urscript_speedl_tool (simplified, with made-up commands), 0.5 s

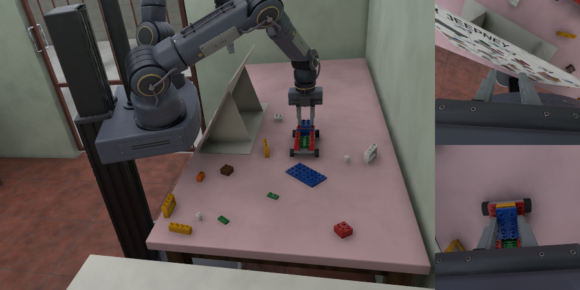R 230 608 1140, 0 100 0, 97 0 -24, 31. L -2 360 1297, 0 100 0, 10 0 -100, 36. Base. Camera 1417, -7 50 86, 99 14 0

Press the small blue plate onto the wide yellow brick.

right: speedl(in_tool([0.000, -0.004, 0.011, 0.00, 0.00, 0.00]), a=5)
right: rq_move(255)
left: speedl(in_tool([0.000, 0.000, 0.000, 0.00, 0.00, 0.00]), a=5)
left: rq_move(170)
set_base([0.000, 0.000, 0.000])
